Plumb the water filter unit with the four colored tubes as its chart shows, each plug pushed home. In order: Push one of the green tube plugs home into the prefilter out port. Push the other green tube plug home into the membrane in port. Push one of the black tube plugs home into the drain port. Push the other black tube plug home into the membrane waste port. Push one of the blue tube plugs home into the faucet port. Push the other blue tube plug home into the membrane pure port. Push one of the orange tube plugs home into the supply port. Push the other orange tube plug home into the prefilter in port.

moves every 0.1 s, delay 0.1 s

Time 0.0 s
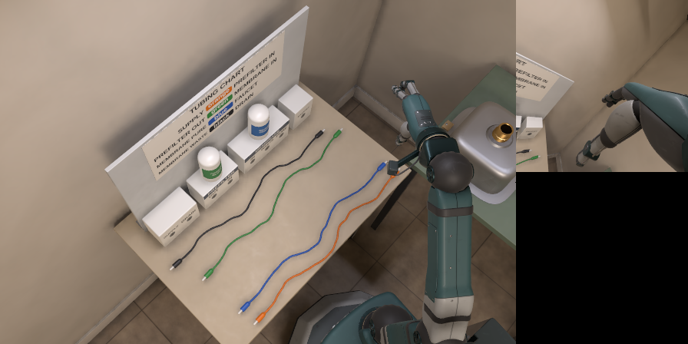C566 R578737390494588548496452588096t515488623i521606624m504606625e591766275

hold
Rm500498500
Ri498500500m500481499
Ri496500500m500456485
Ri495500500m501444462
Ri496500500m502456455
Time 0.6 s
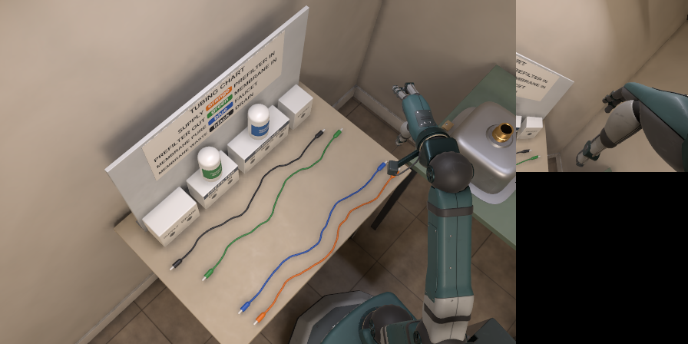C566 R578737390494588547496452588087t515488623i519605624m504575619e591766275

Rm502480467
Rm501495485
Rm501498493
Rm500499495
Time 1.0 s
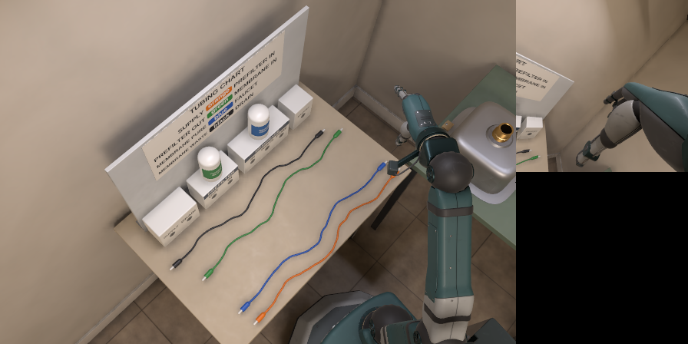C566 R578737390494588547496452588072t515488623i516605624m506544579e591766275

R500499500
R500496500e500496500
R500492500e500492500
R500488500e500487499
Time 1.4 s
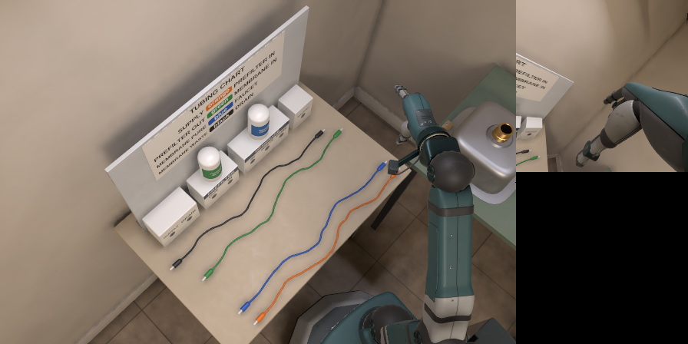C566 R578735390494588548496452588072t515488623i516605624m506543574e591765275

R500485500e500484499
R500481500e500481500
R500478500e500480502
R500475500e500479504
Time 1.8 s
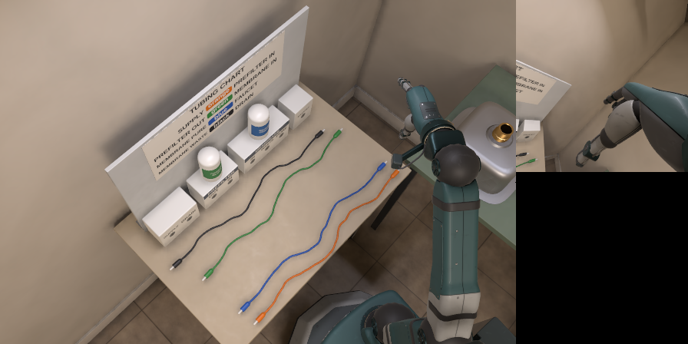C566 R578728389494588548496452588072t515488623i516605624m506543574e591758275

R500476501e500479503
R500477501e500479502
R500479500e500479500
R500480500e500479499
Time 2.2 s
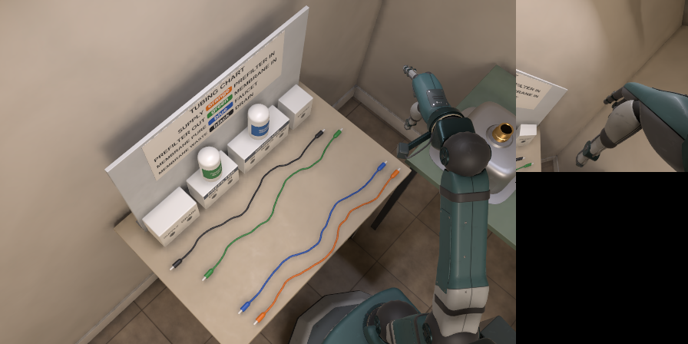C566 R578718390494588547496452588072t515488623i516605624m506543574e591749277

R500480500e500479499
R500479500e500479500
R500480500e500479499
R500479500e500479500
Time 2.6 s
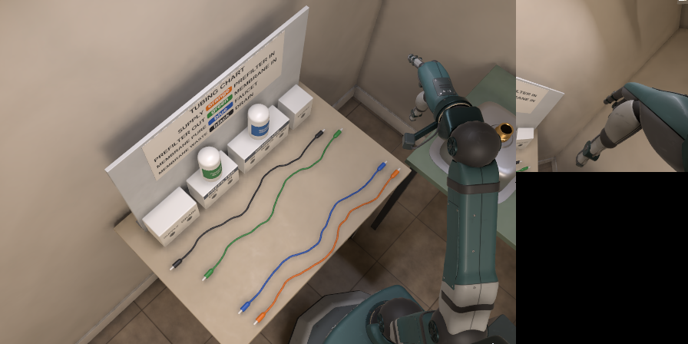C566 R578709390493588547496452588072t515488623i516605624m506543574e591740277

R500479500e500479499
R500479500e500479500
R500480500e500479499
R500479500e500479500
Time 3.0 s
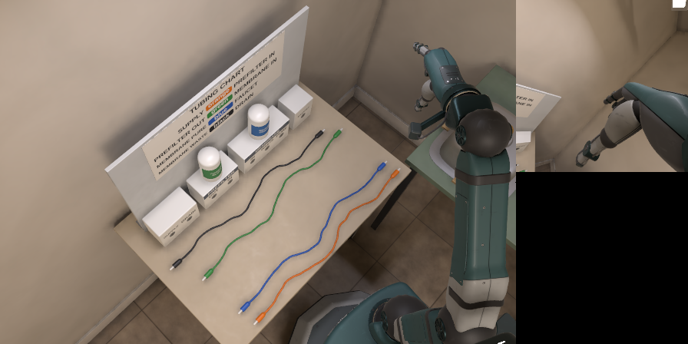C566 R578699390493588547496452588072t515488623i516605624m506543574e591731277

R500479500e500479500
R500480500e500479500
R500479500e500479500
R500479500e500479500
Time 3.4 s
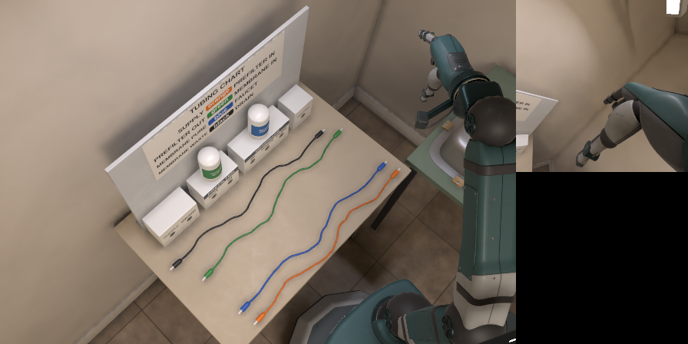C566 R578691390493588547496452588072t515488623i516605624m506543574e591722277

R500479500e500479500
R500479500e500479500
R500479500e500479500
R500479500e500479500
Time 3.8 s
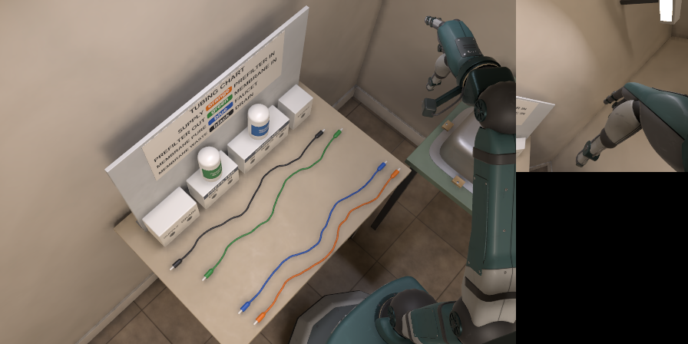C566 R578681390493588547496452588072t515488623i516605624m506543574e591713277

R500479500e500479500
R500480500e500479499
R500480500e500479499
R500479500e500479500
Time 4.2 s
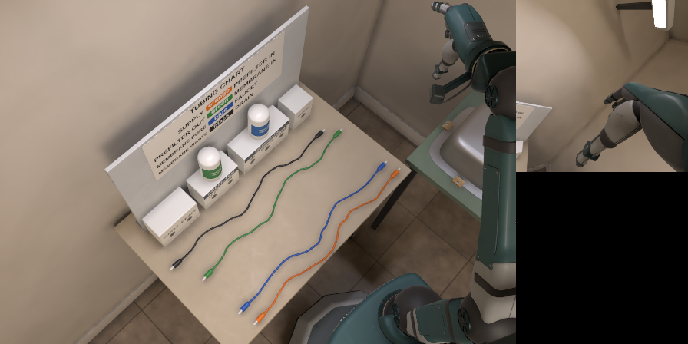C566 R578672390493588547496452588072t515488623i516605624m506543574e591704277

R500478501e500479501
R500479501e500479500
R500480500e500479499
R500482499e500480497
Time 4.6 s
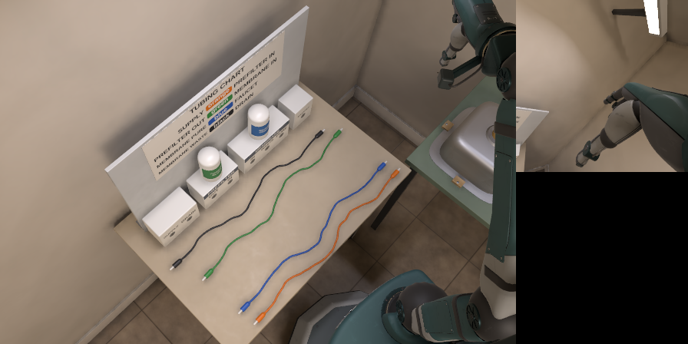C566 R578663390493588547496452588072t515488623i516605624m506543574e591694277

R500485500e500480496
R500488500e500485496
R500492500e500491498
hold
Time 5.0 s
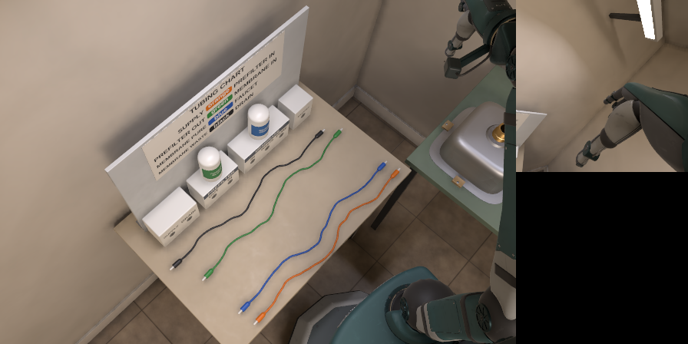C566 R578657390493588547496452588072t515488623i516605624m506543574e591686275

hold
hold
hold
R499501501t500504501i500492501
Rt500512501i500483499
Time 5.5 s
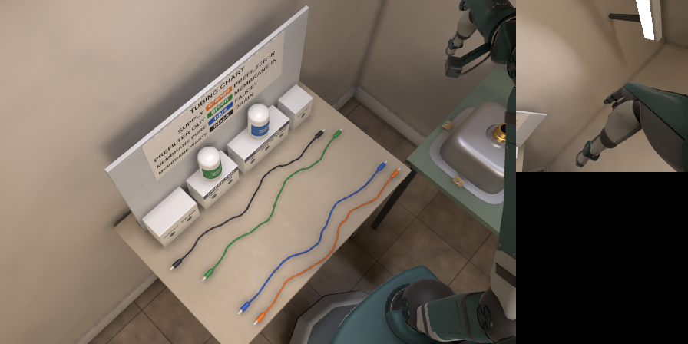C566 R578657390493588548496452588072t515488623i516605624m506543574e591686275

Rt500511501i500484497
Rt500512499i500486489
Rt500510494i500487484
Rt500512487i501489487
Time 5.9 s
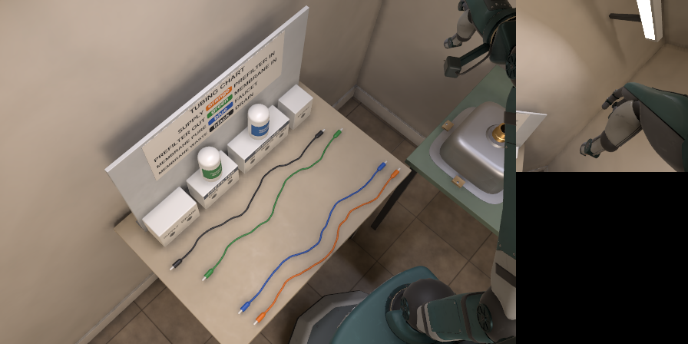C566 R577657390493588547496452588047t515501624i516584618m506543574e591686275

Rt500512484i501490493
Rt501511487i501495498
Rt501511493
Rt500510498i501491497m500500498
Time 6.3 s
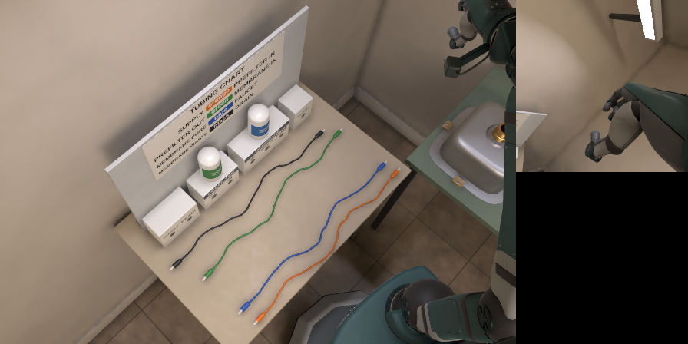C566 R577657390493588547496452588027t516516608i517573608m506543574e591686275

Rt500503499i500498500m500501500
Rt500502499
Rm500500501
R496505504499499500500i500499500
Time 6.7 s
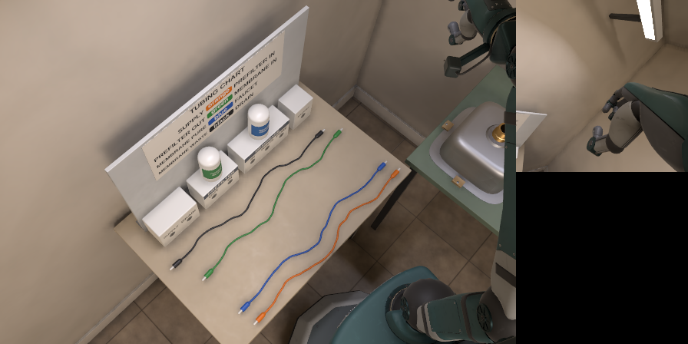C566 R577657390493588547496452588019t516523606i517570608m506544574e591686275

R491513511499498501500t501509498i502489496m500500498
R485523519499497502500t500501500i500500499m501500500
R479532523499497503500i499503501m500500501
R474537524498496503500t500496501i499506502m500500501
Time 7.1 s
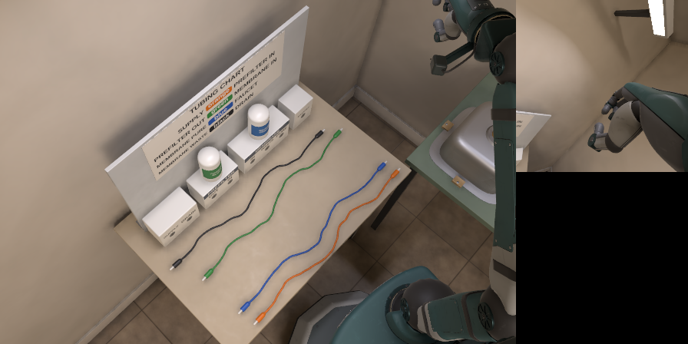C566 R573664395490588546494453588013t517527605i518565606m507544573e592686276

R472540522498495503500
R471542519498496504500
R470542515498496504500
R470542512498496504500
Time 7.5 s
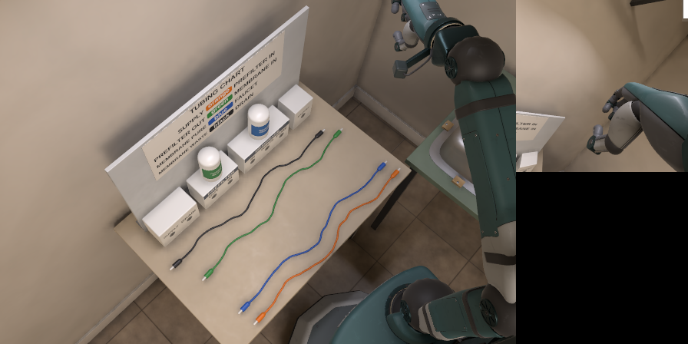C566 R561682405483589542491456589018t517524606i517570608m506544574e593685278

R469544510498496503500
R469545507498496503500
R470545503498496504500
R471545499498496504500
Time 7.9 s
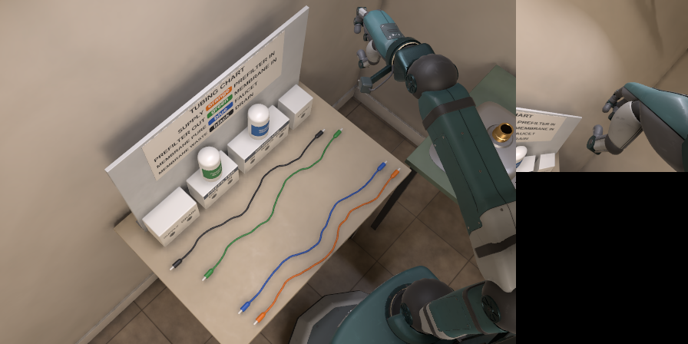C566 R548701409476589538487458590018t517524606i517570608m506544574e593685280

R471545497497496503500
R471546494497496503500
R472546492497496503500
R473545489497496503500
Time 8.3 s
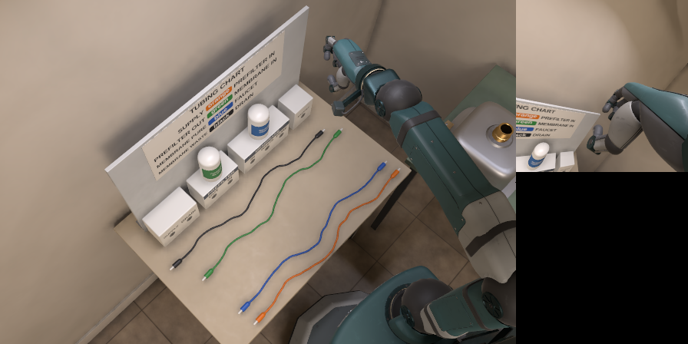C566 R536721407470589533484461591018t517524606i517570608m506544574e594685283

R474545487497496503500
R476546485496496503500
R477546483496496503500
R477545481497496503500
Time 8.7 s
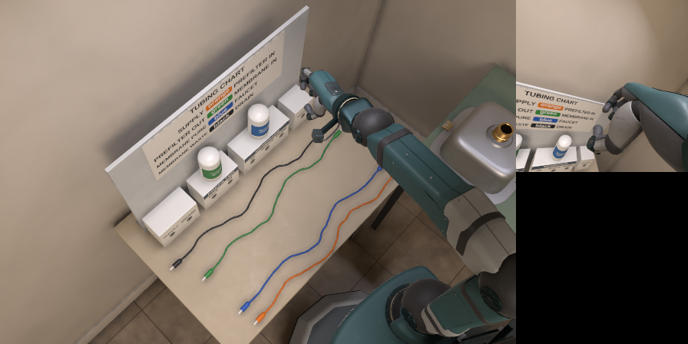C566 R525741401464589527480465591018t517524606i517570608m506544574e593684286

R478545479497496503500
R478545478496496503500
R479545478496496503500
R480545478496496502500
